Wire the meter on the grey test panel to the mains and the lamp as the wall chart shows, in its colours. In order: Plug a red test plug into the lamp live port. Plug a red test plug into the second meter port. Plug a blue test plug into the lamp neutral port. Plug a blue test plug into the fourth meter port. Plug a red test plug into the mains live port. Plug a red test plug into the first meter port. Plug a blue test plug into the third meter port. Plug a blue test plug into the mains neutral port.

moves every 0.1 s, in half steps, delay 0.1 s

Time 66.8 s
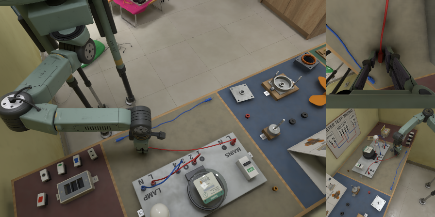C560 R472705323491600500496500400024e388630325

hold
hold
hold
hold
hold
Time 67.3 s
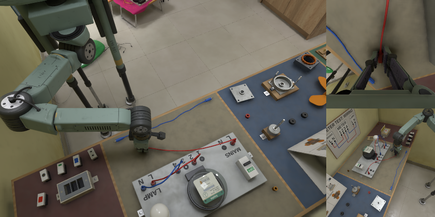C560 R472705323492600499495499400013e388630325

hold
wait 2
R504488501499502496500
R508474502494506490500
R516466500487512483500
R527466500483516476500
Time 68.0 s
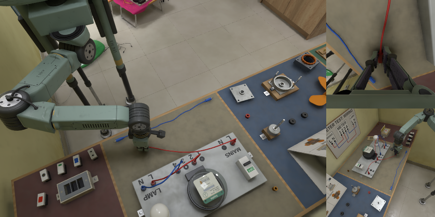C560 R473702323496600497492496400013e387629326

R533470499479518473500
R535472498479518473500
R537474498480518471500
R537476498480518471500
R537480498481518473500
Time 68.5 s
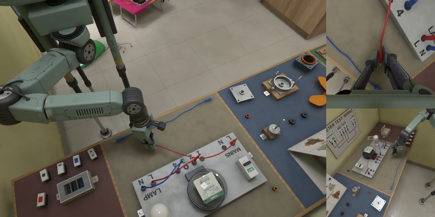C560 R482694323518596477474483405013e382625328

R539482498481518473500
R541484499479518473500e511506494
R541488499480518471500e516508493
R543492499480516471500e524510491
R545496500479516473500
